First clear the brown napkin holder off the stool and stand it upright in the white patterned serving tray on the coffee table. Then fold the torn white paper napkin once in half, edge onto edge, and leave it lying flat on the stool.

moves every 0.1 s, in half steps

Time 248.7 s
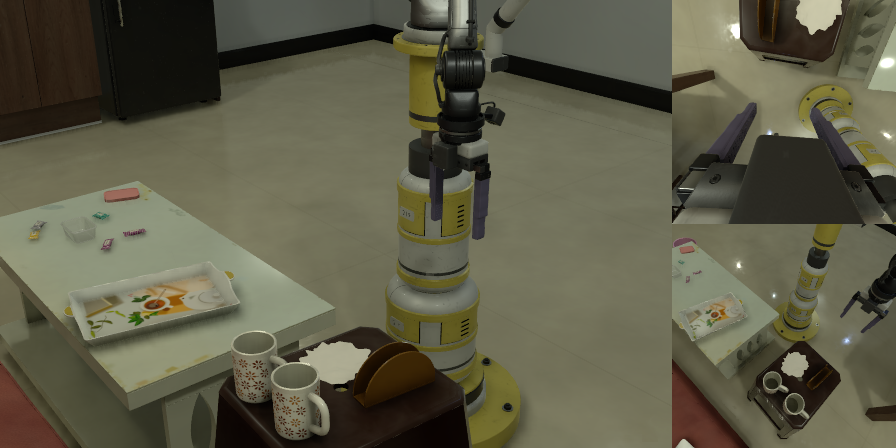C524 R544639552500600500439500579080e545513588

hold
R492504488497502503500
R477510469495502509500
R465518450490504513500
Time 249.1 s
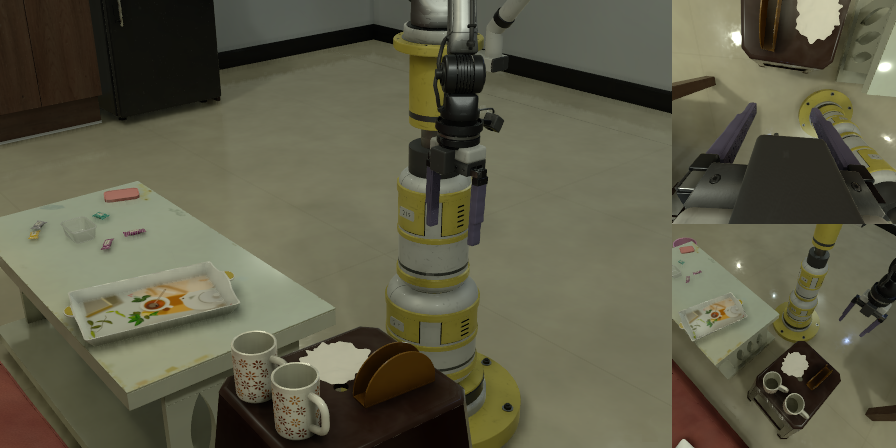C524 R541641548496600498440499580080e545515587

R454524437488506516500
R450530433487508519500
R448534433487508519500
R450540437487506519500
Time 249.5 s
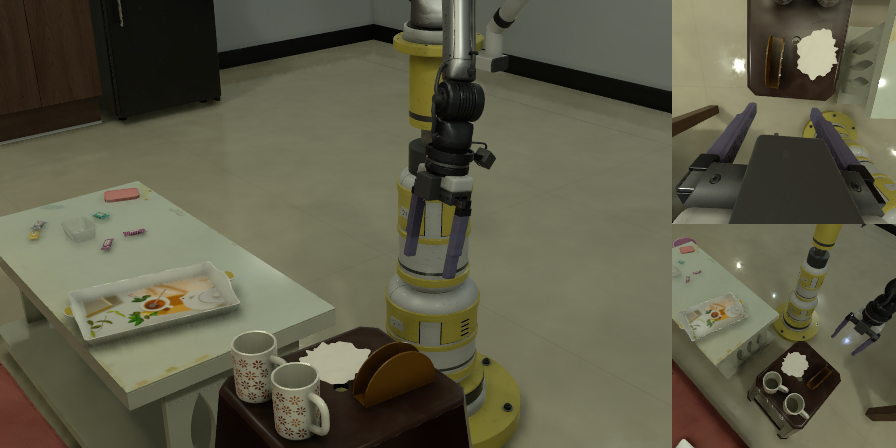C524 R530648533482598489445500583080e544525583

R453546444487506519500
R462548458488506516500
R473544473492504512500
R485530487494502507500
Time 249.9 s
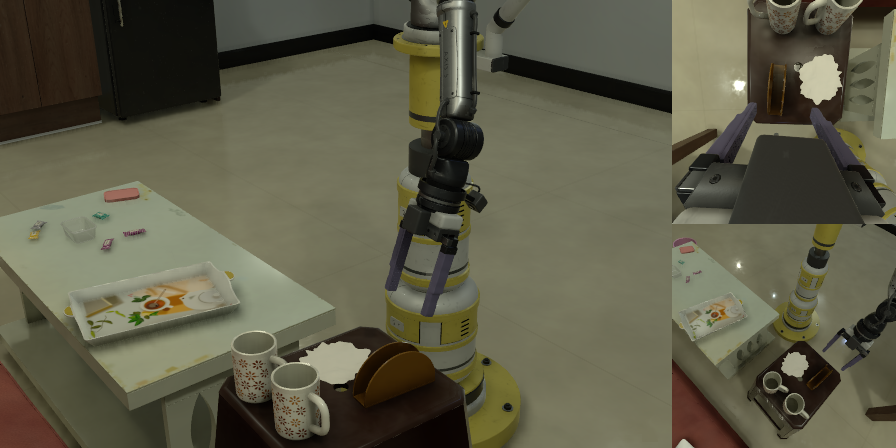C524 R523658525471594483448500585080e543539580

R493512494497500503500
hold
hold
R502504499
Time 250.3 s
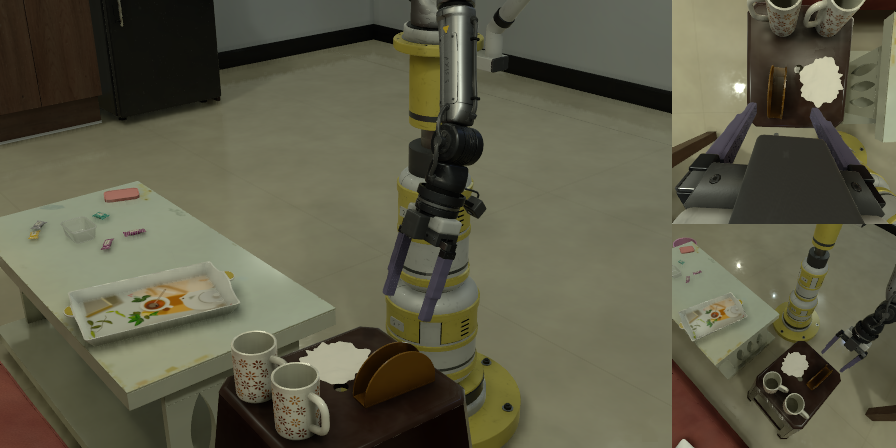C524 R522658525471594482448500585080e543541580

R504528489
R504556480500500500480
R499574478
R493578479
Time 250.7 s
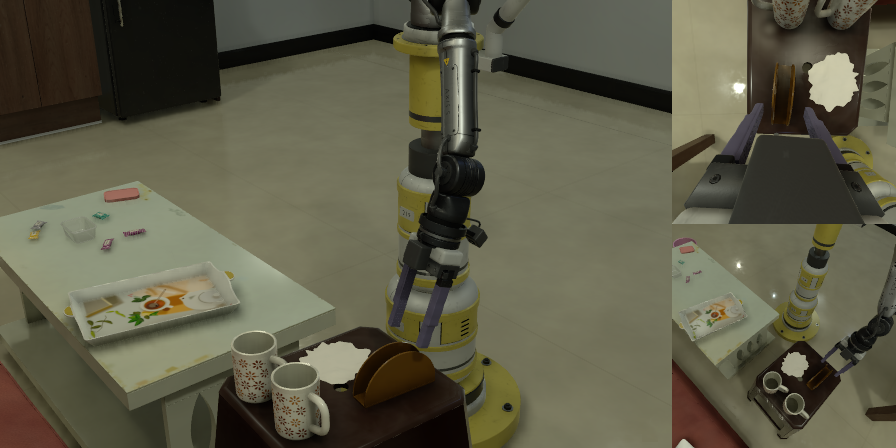C524 R523671521471594482448500585060e544553578

R486568484
R486552489
R490528493
hold
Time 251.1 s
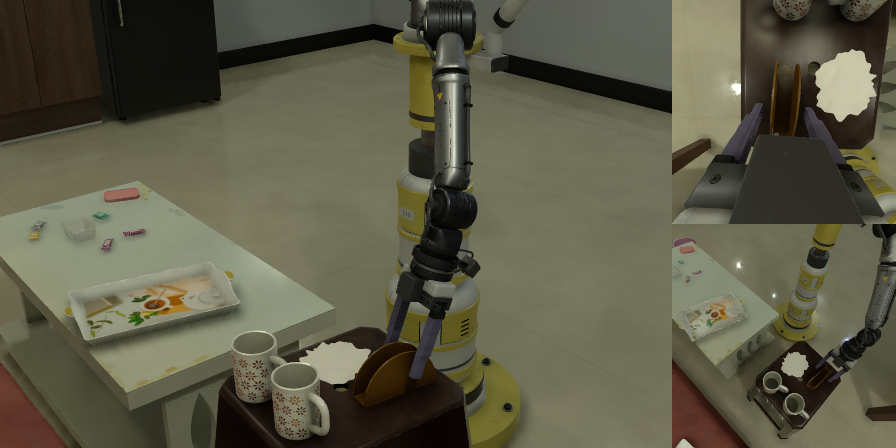C524 R520680519471594482448500585060e542566578

hold
R501500502500500500468
hold
hold
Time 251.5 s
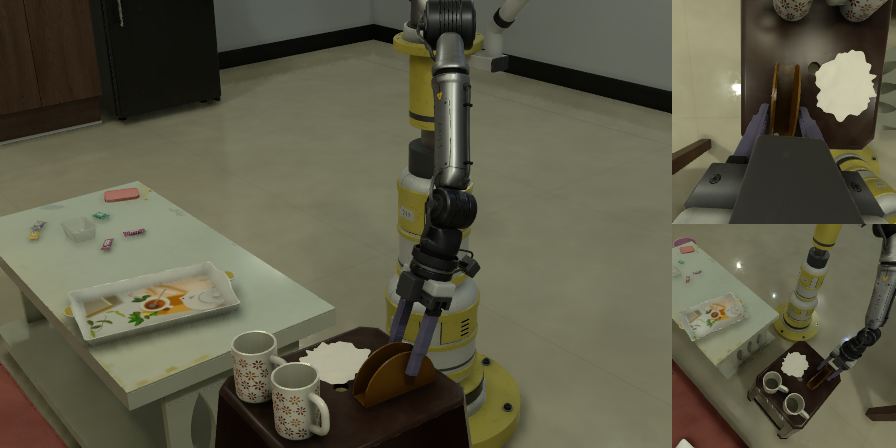C524 R520680519471594482448500585043e542566578

hold
hold
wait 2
R502500499500500500490
hold
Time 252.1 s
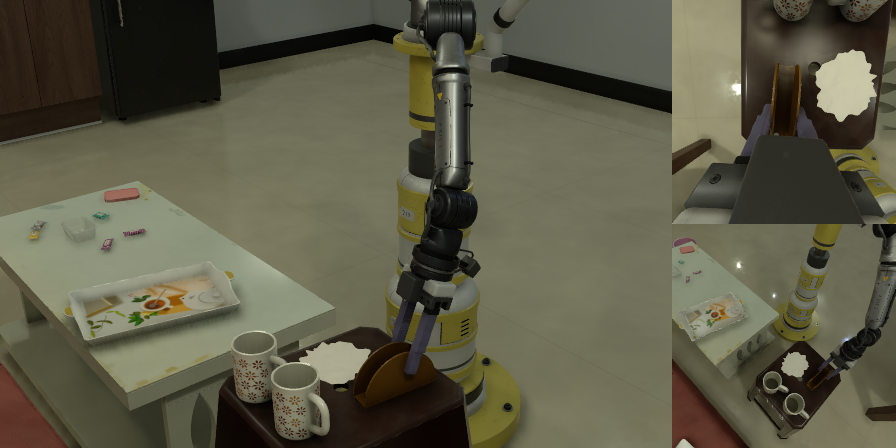C524 R520680519471594482448500585033e542566578

hold
hold
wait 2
R497470503
R494438511
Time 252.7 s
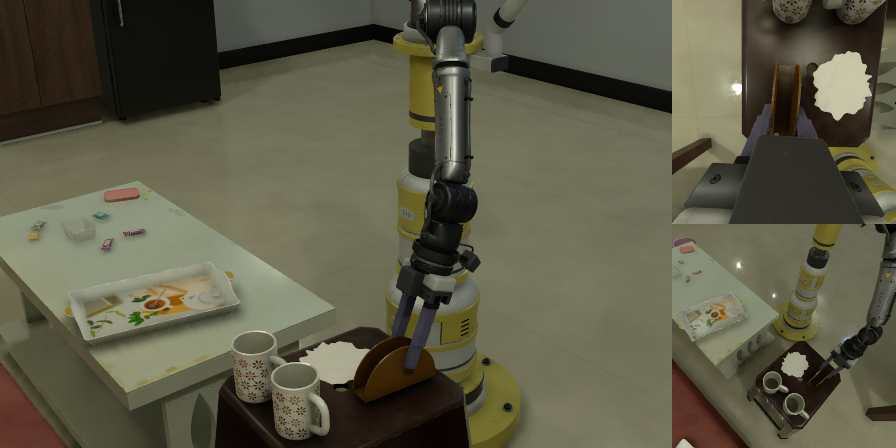C524 R520676519470594482448500585033e542563578

R479426527
R462436552
R446458570
R435482580
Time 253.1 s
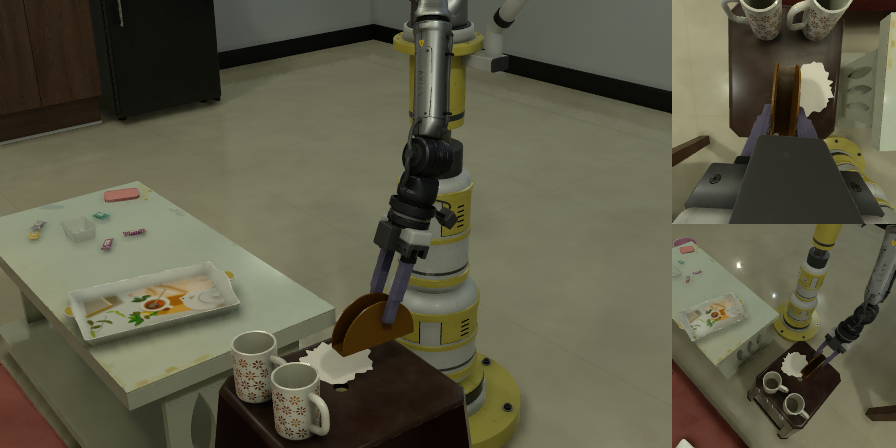C524 R511664532471594482448500585033e537545581

R430494584500502500500
R429494582500504500500
R427498581
R426500579
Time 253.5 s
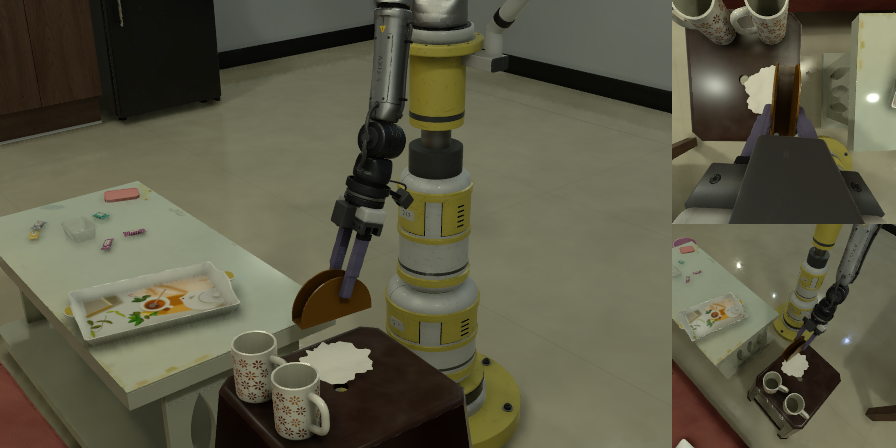C524 R495664549471594482449501586033e525540591

R426500579500504500500
R424502576
R422506575503502501500
R421506573503502501500
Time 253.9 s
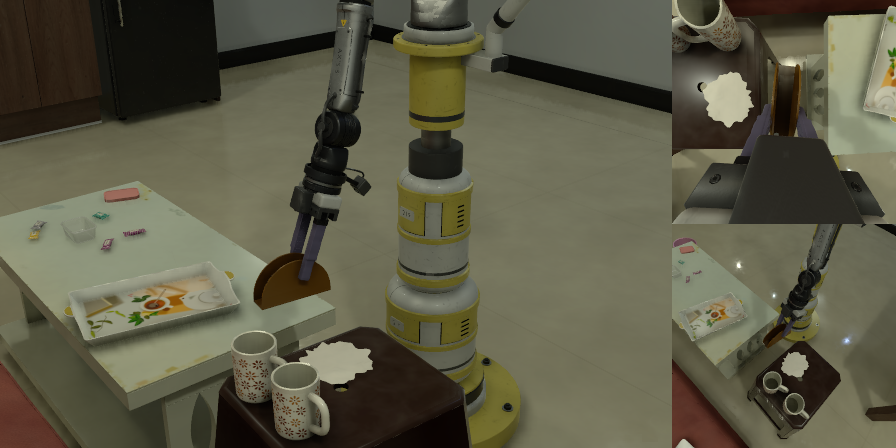C524 R478665566471594483451500587033e514539603

R421508573
R420510571500502500500
R419514569501504502500
R416514566
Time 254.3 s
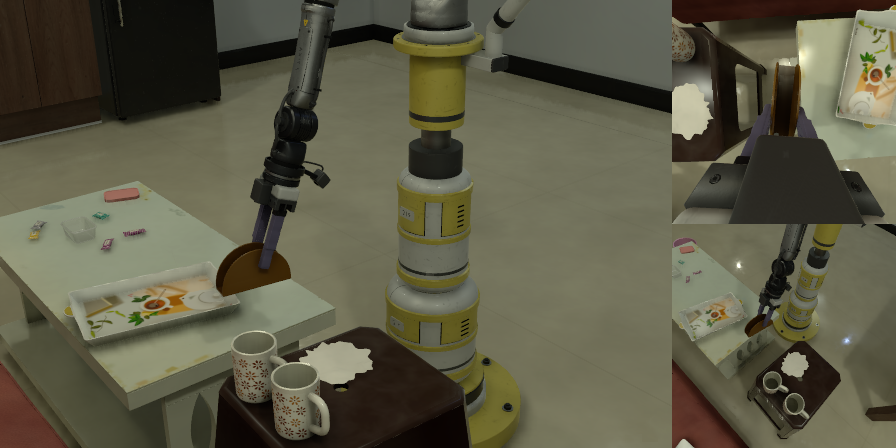C524 R460667581470594484452500588033e502542614

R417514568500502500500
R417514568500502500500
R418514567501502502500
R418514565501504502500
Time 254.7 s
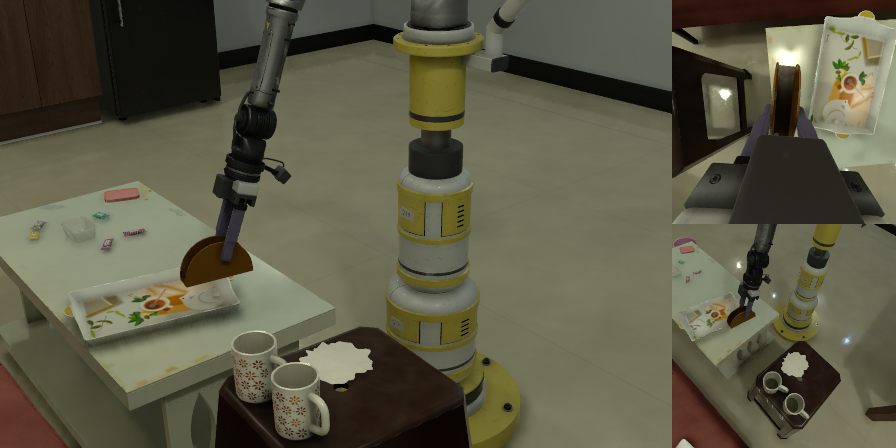C524 R442670596470594484454500589033e489545623

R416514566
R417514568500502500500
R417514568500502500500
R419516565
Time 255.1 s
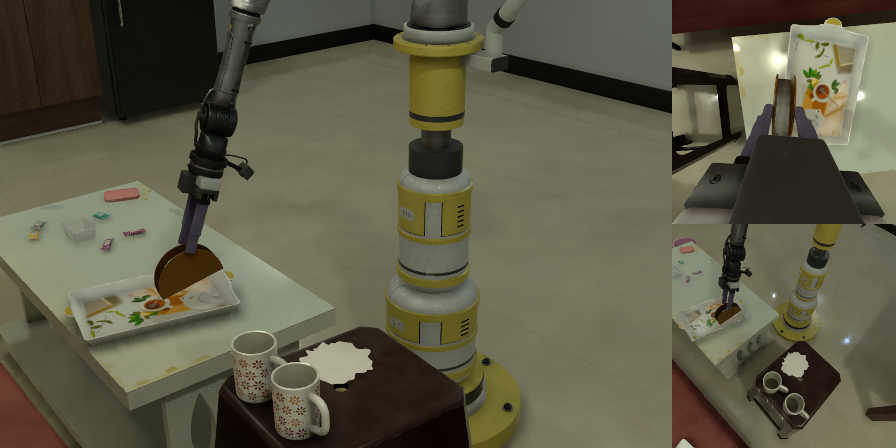C524 R424674611470594485455500589024e473548632

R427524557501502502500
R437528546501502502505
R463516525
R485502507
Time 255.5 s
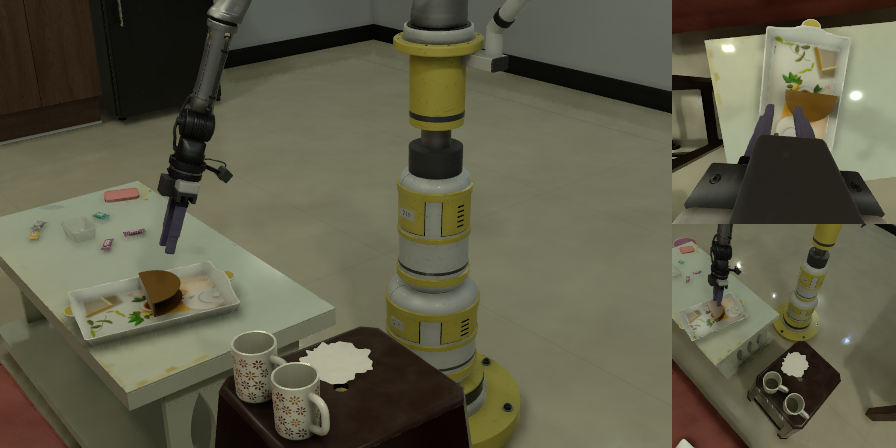C524 R414678619470594485456500590028e462553638

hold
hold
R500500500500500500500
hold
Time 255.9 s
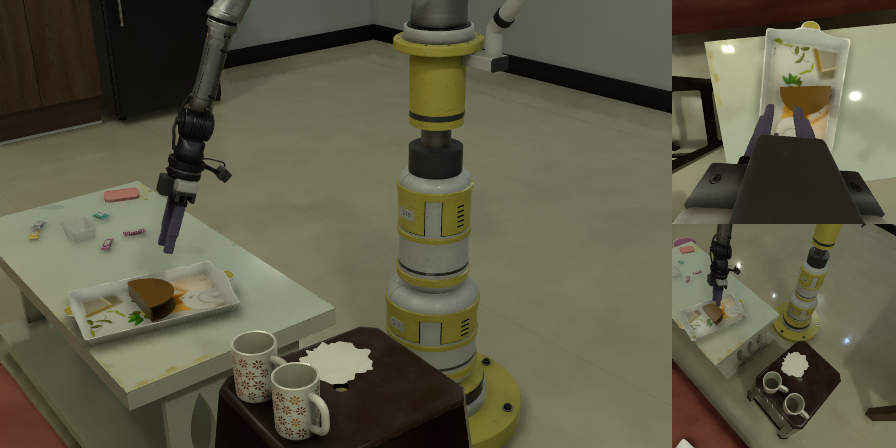C524 R414678619469594485456500590028e462553638

R505510506498504501500
R511520510495510502500
R514522511490516502512
R510516509485524505500
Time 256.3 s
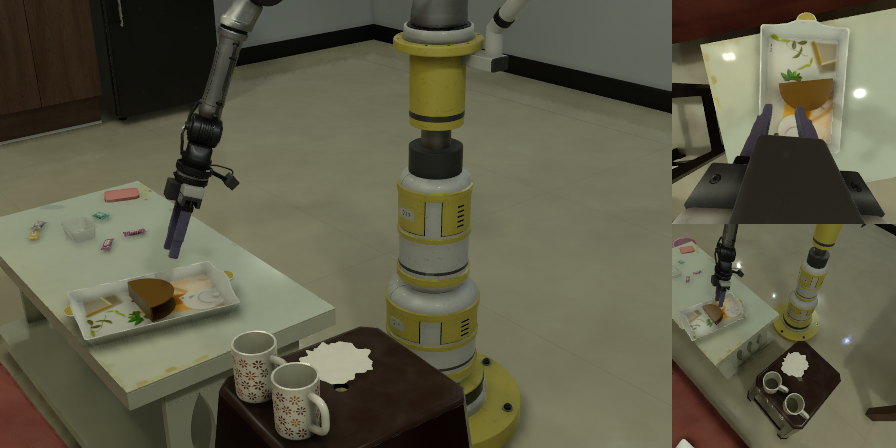C524 R416682621466593483464504593040e467558641

R507514506481528506500
R507512506481530506500
R508512507481532506500
R508512507481532506500e552538518
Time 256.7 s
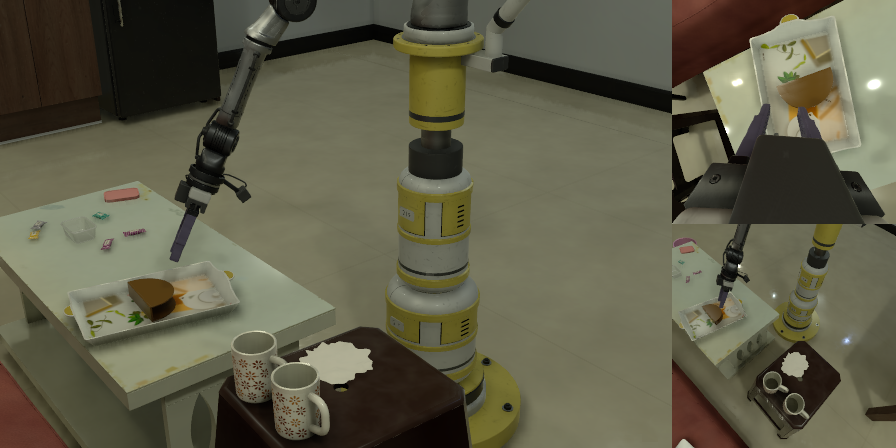C524 R417684623457588479487517598040e479566646

R508512507481530506500
R505512506481530506500
R505512506483528506500e548540514
R504510505485524507500e532528508
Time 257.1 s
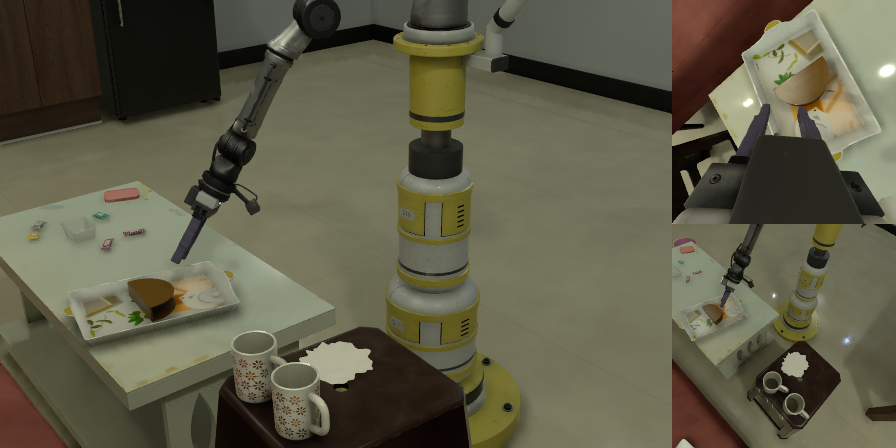C524 R418687624449583477506530595040e489574650

R502508505487522506500e517516503
R503510507486524504500e512512501
R503510507483528506500e509512500
R505510506481530506500e503510497
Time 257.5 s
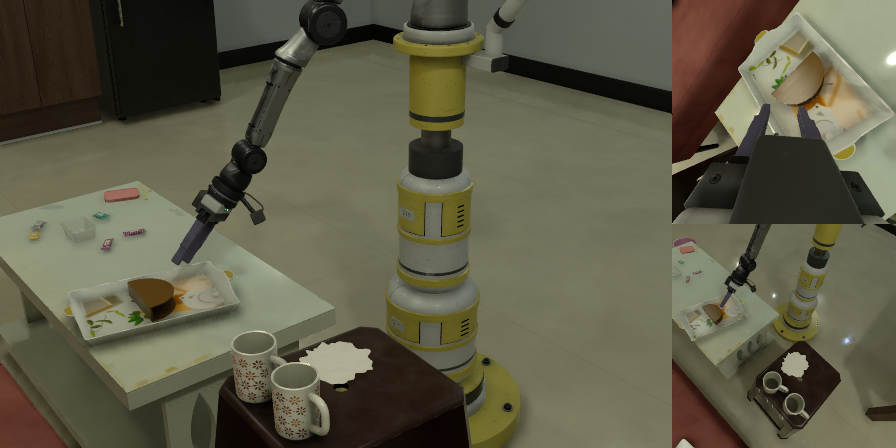C524 R419689625441578478523541588040e492577650

R506512508481530506500e494508492
R501512508482530508500e486508489
R501512508481532506500e485510487
R503514507481532506500e485512485
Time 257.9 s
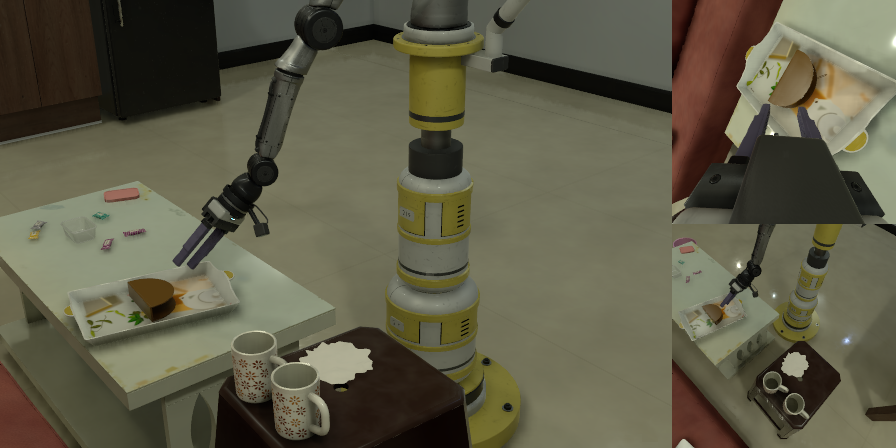C524 R419691627433572482539555574040e490579648

R501514508481530506500e486516484
R500514509481530506500e497522488
R496514506481532506500
R495514504481532506500
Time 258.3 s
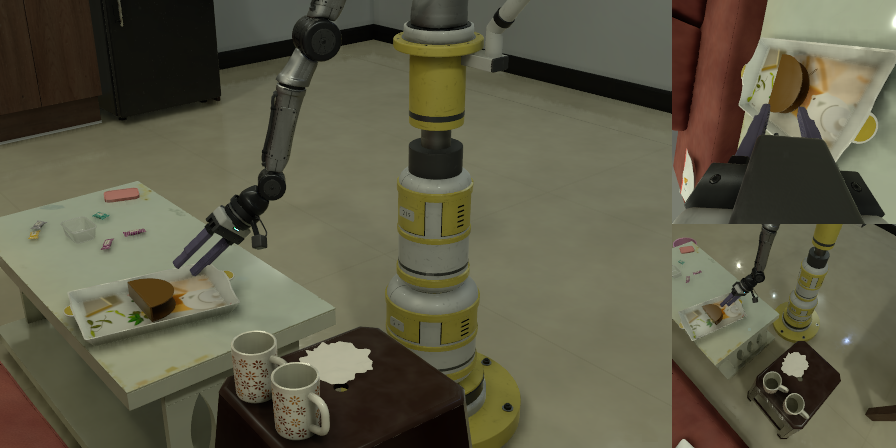C524 R419695629426567489552566554040e489584645

R492514506481530506500e500526485
R489520505485524505500e492530486
R481528502491514504500e493538494
R482526499496506502500
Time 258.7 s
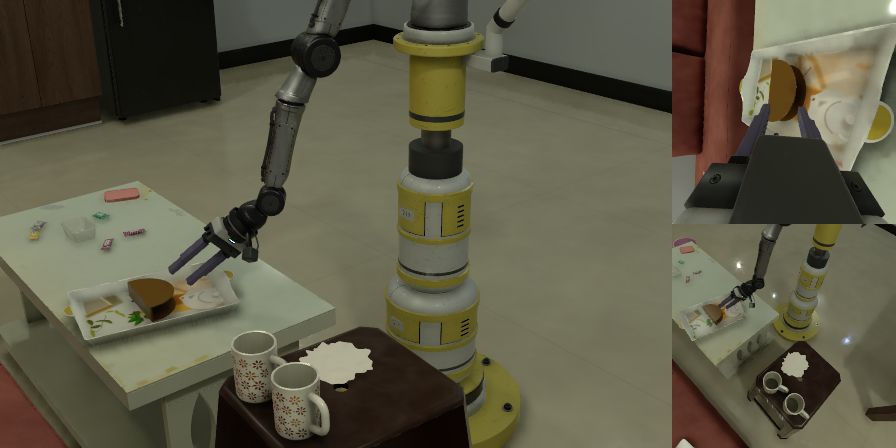C524 R416700629423563494556573539040e489591643

R491512500498502501500
R498502501
hold
R500500500
R493504494500502500500
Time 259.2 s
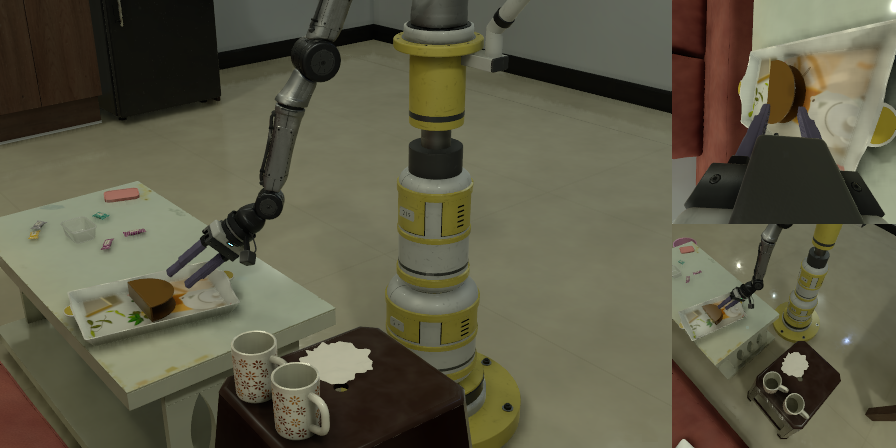C524 R415701629422563494556573539040e489593643

R484512488500504500500
R476520486e485524487
R473522493e483526492
R474520496
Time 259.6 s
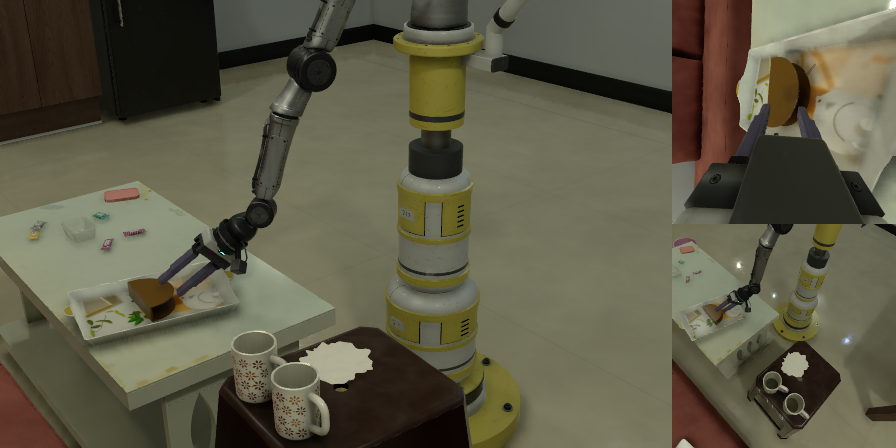C524 R411704627422563496557573537040e486598641

R477518497
R479510498
R486498498
R484486494
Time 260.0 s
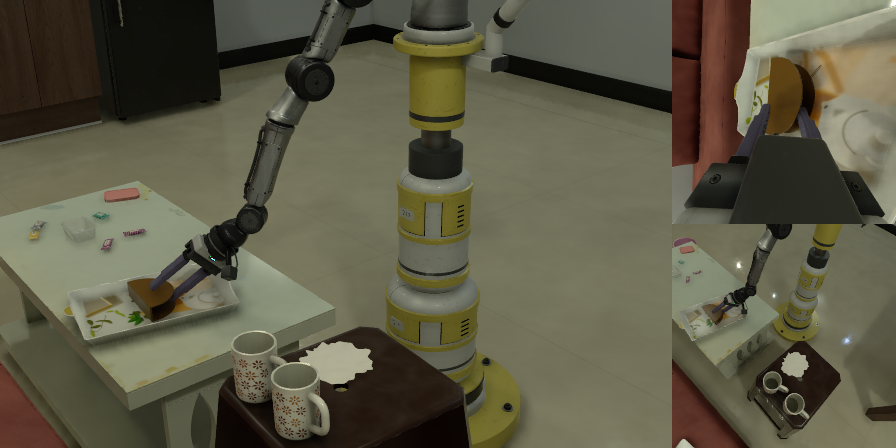C524 R406706627422563496557573538040e485602642

R485480491
R483476490
R482478488
R479480487
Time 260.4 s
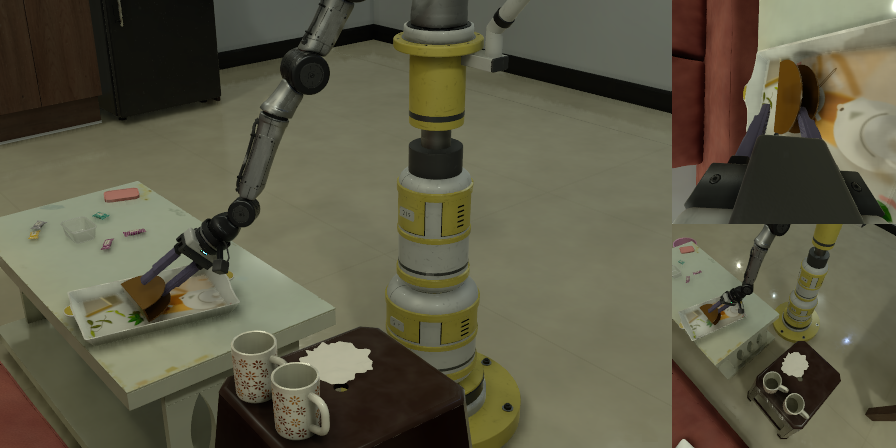C524 R403702625422563496557573537040e483598640

R478482486
R482488488500500500486
R488496492
R497506499500500500476
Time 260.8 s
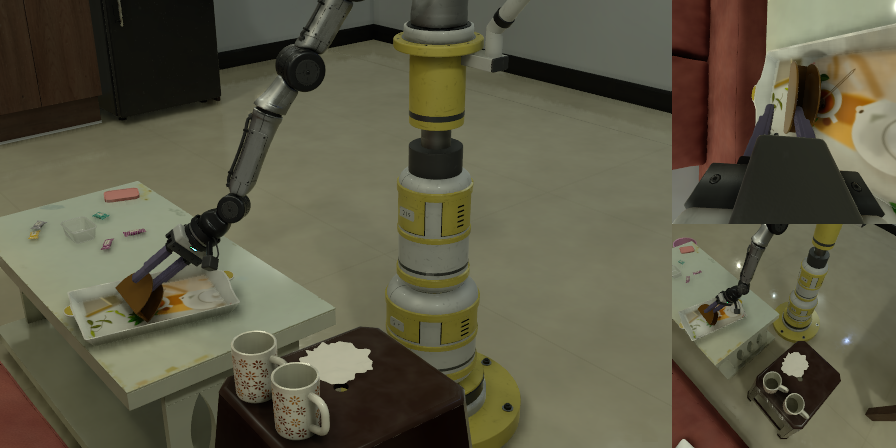C524 R399699622422563496557573538026e481597639

R503510503
R506508504
R503504503
hold
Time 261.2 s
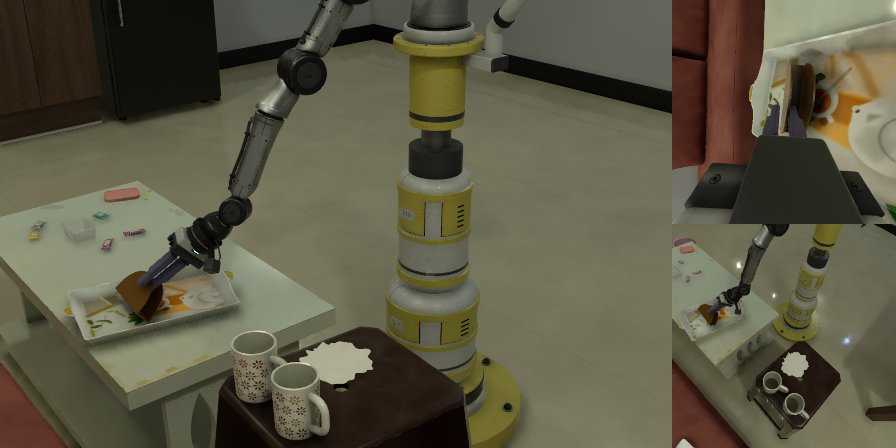C524 R400701623422563496557573538012e482598639

hold
R500500500500502500488
hold
hold
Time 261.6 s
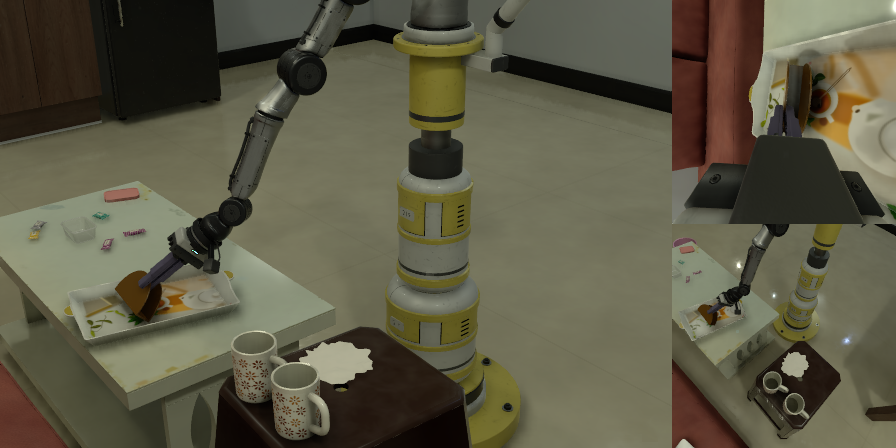C524 R399701623422563496557573537002e482598639

hold
hold
hold
R500498500508500488500
R502494499516500477500
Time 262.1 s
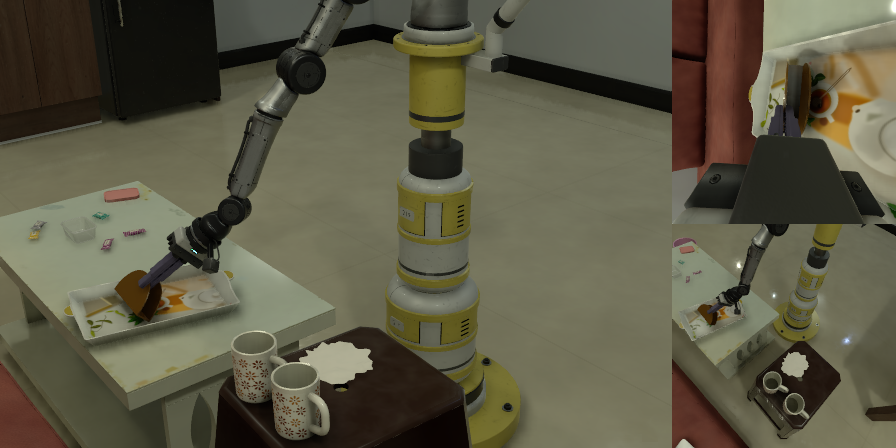C524 R399700623424565497560571538002e481596639

R509490500519498474500
R517488503517500475500
R523490507516500473500
R530494508516500473500
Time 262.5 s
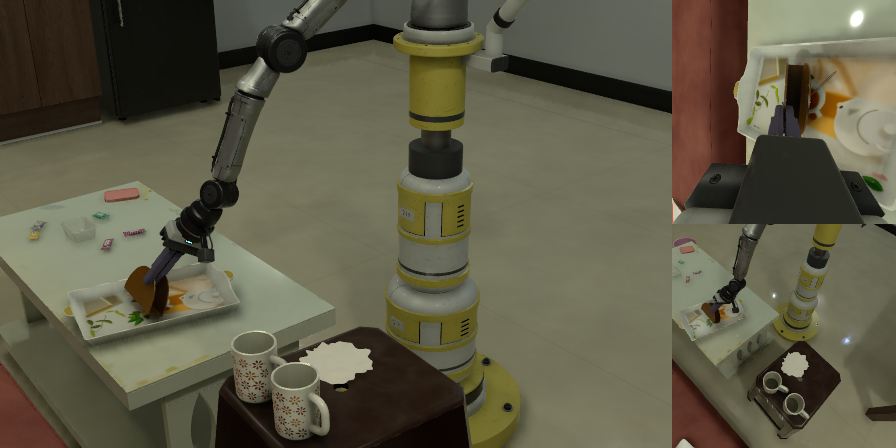C524 R403699624439579507572552547002e473585633

R534498511517500475500
R537502514517500475500
R537506514517500475500
R534506511517500475500
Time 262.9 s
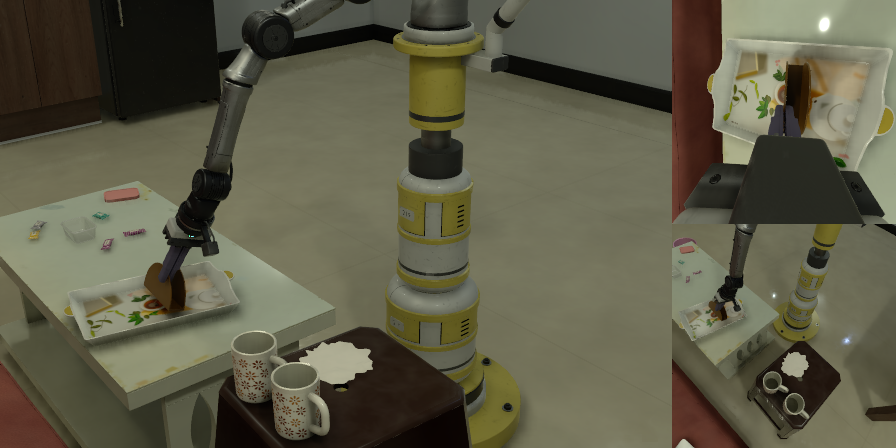C524 R411699626455587517580531552002e468578629

R531506510517500475500
R523506507517500475500
R513508505519500474500
R506508499515500476500
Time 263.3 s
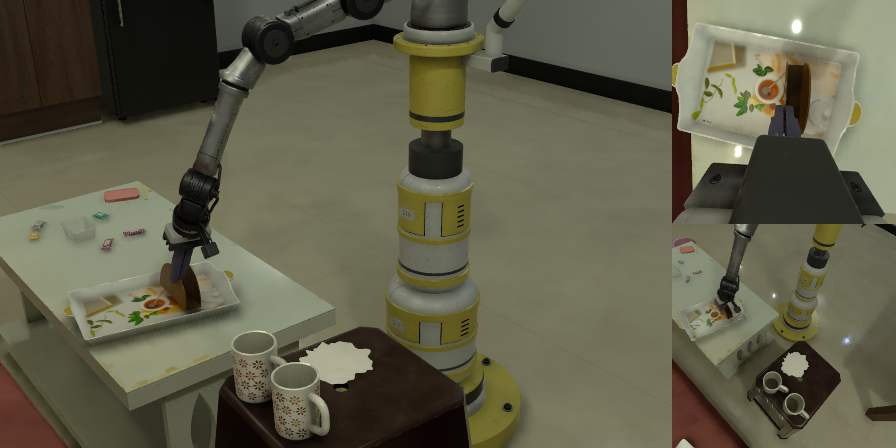C524 R415700628472591530584508554002e469582627

R505506496508500483500
R503502497
hold
hold
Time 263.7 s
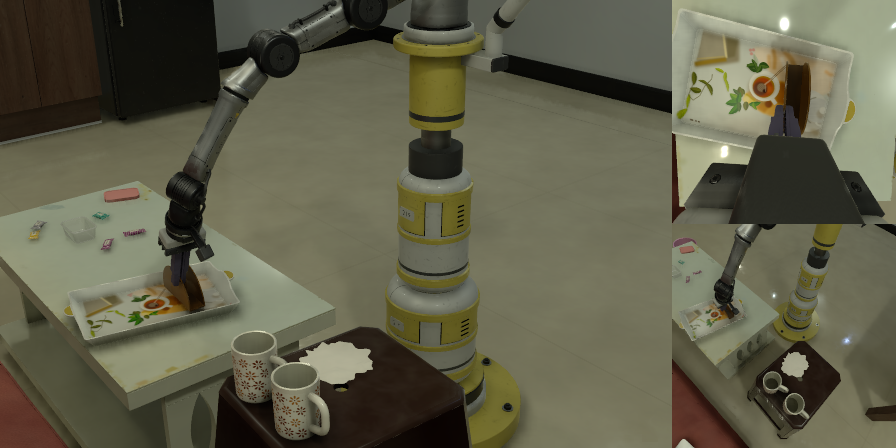C524 R416701627479592533584500554002e470587627

hold
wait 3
R500502500
R500506500
R500508500
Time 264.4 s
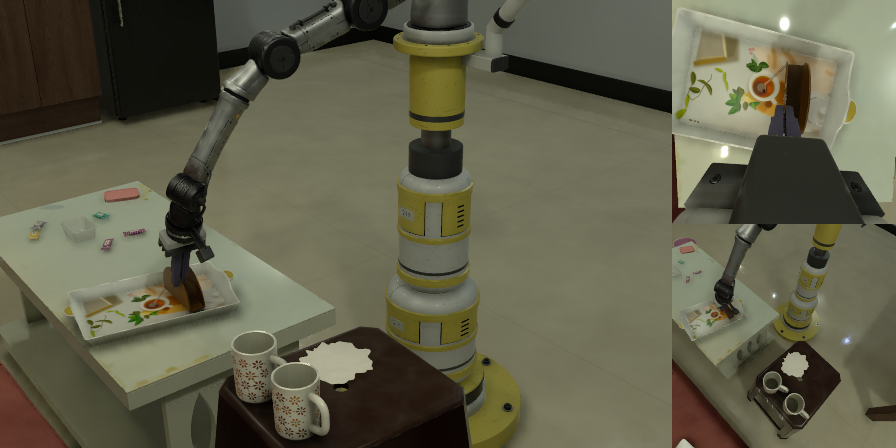C524 R416702627479592533584500554002e471587628

R500510500
R501512502
R500512500
R503500501
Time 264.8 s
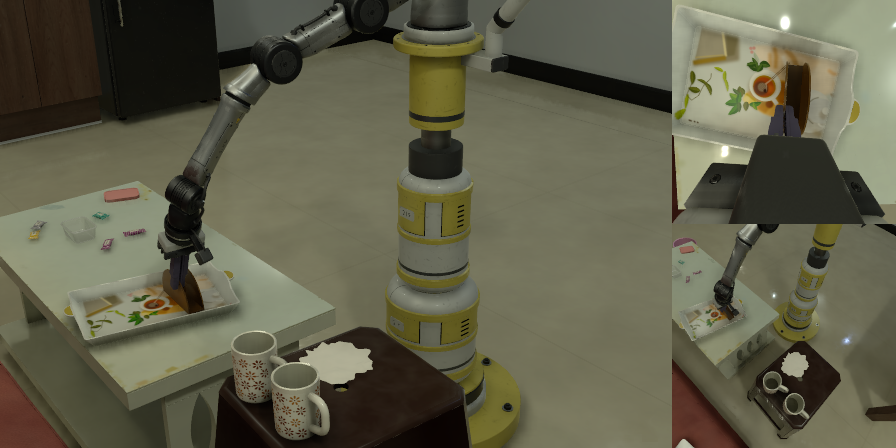C524 R416703627479592533584500554002e471590628

hold
hold
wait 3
R500500500500500500514
hold
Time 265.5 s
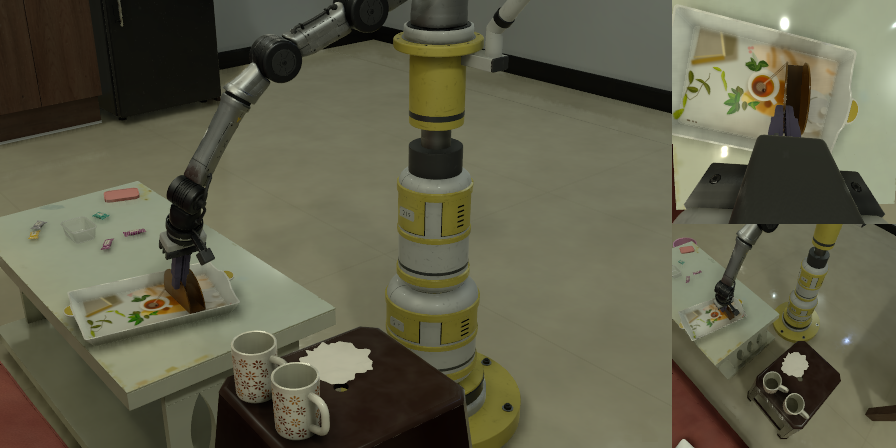C524 R416703627479592533584500554005e471589628

hold
hold
hold
hold
R504472494
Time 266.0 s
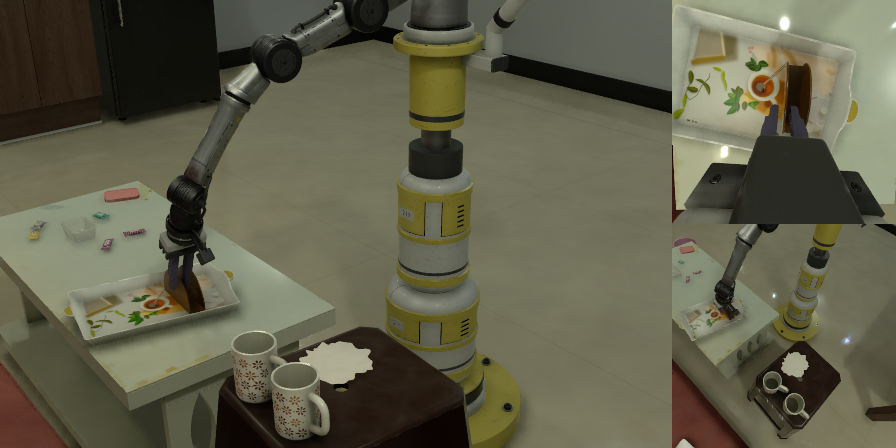C524 R417702627479592533584500554016e471589628

R509442485500498500500
R515426474497494499500
R524428470496488495540
R529442463491480495540
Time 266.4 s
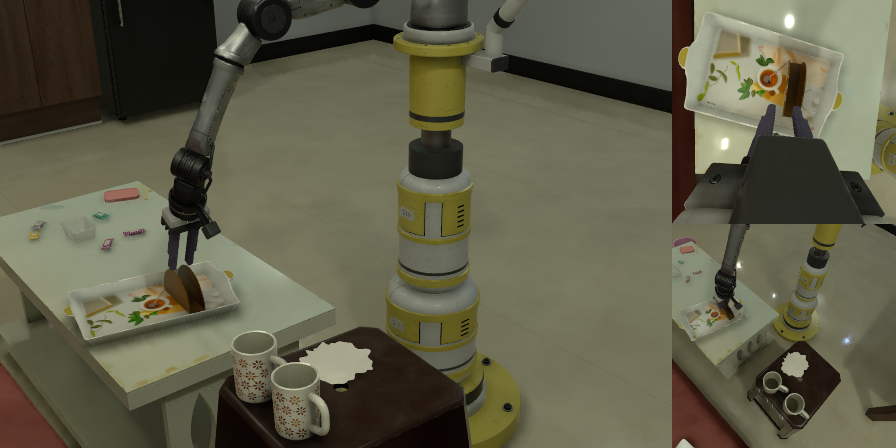C524 R420687621477593529580501560032e468569623

R534462458489472494540
R539476454488468492540
R541484451486466493527
R544490452486466493500
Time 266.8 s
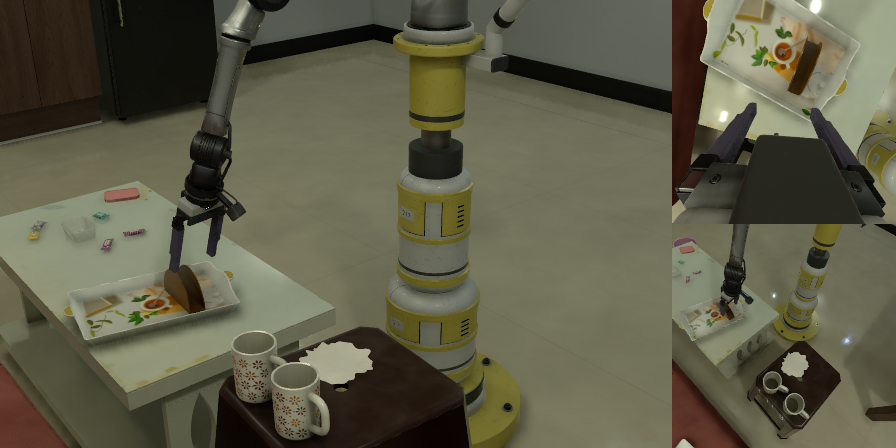C524 R429682611477596514563504578080e469556619

R546492451486468493500
R545492449486468493500
R546494451486466493500
R546494451486466493500
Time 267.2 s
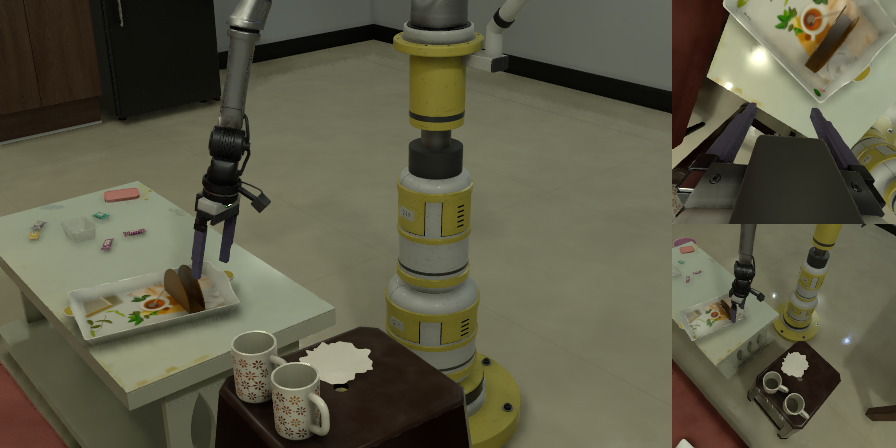C524 R439681600480598498542510590080e471551615

R548494450486468493500
R548496450486468493500
R546498451484466494500
R549500452486466493500
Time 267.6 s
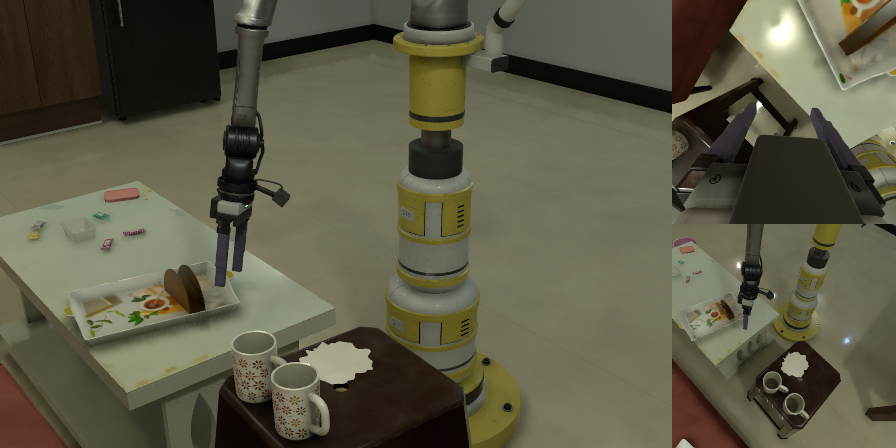C524 R449680589487598483518519596080e473548612

R549500452486468493500
R549498452486468493500
R548498450486468493500
R548500450486466493500
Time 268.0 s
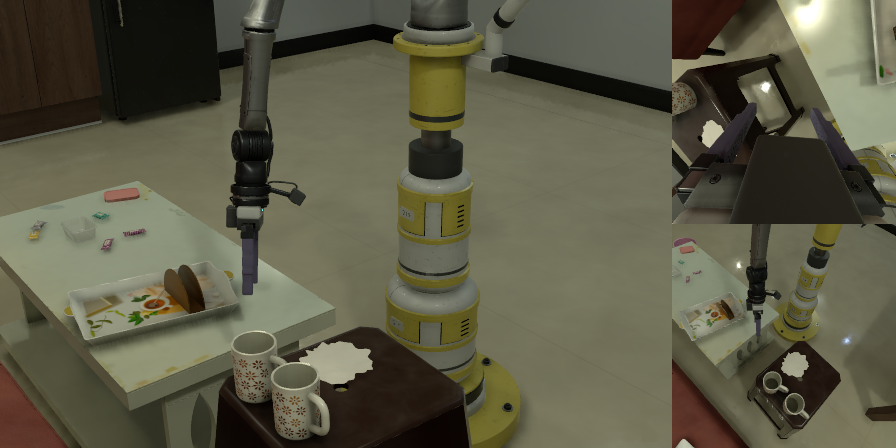C524 R460679578497596471496529596080e476549609

R546502451486466493500
R547504453486468493500
R547502453486468493500
R549504452484466494500
